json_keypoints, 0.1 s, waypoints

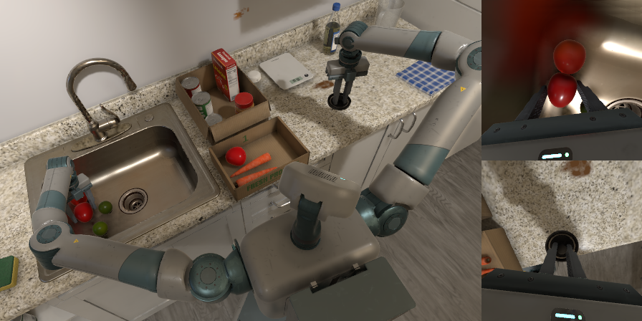R 525 -395 277, 0 0 -100, -26 -97 0, 22. L 606 661 27, -12 17 -98, 53 -82 -21, 75. Base. Camera -182 187 1113, 57 -14 -81, -35 -93 -8
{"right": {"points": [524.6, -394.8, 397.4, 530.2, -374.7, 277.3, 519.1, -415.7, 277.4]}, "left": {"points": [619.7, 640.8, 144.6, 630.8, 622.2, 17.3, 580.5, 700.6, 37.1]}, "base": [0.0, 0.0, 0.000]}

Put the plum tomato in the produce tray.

{"right": {"points": [524.3, -395.9, 397.3, 527.3, -386.0, 277.3, 522.0, -405.8, 277.3]}, "left": {"points": [619.6, 639.8, 145.1, 630.0, 622.5, 18.1, 581.4, 698.5, 37.3]}, "base": [0.0, -0.3, 0.000]}
